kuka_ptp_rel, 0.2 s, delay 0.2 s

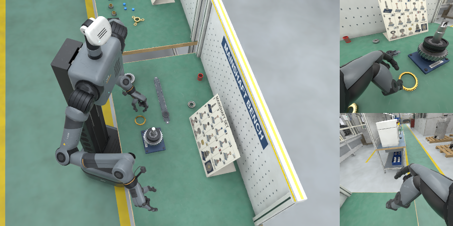R joints -12 40 18 124 19 -74 94, 514 -502 404, 62 25 -74, 29 -95 -8, 48, tips 17 2 124, 28 90 125, 6 44 75, -13 40 66. L joints -29 50 -59 107 -69 -36 150, 225 104 65, 16 -52 -84, -93 -37 6, 16, tips 18 -24 119, 26 -70 119, 6 -44 68, -13 -41 61. Torso joints 861. Base. Camera 612 -867 1922, -9 48 -87, 95 30 6

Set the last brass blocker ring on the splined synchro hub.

R: GRIP(48.4)
L: GRIP(24.7)
L: SET_thumb({thumb_x 0.0, thumb_y 7.4, thumb_z 3.7})
L: SET_index({index_x 0.5, index_y -8.3, index_z 4.0})
L: SET_middle({middle_x 0.0, middle_y 0.0, middle_z 3.6})
L: SET_ring({ring_x -0.1, ring_y 1.2, ring_z 3.6})
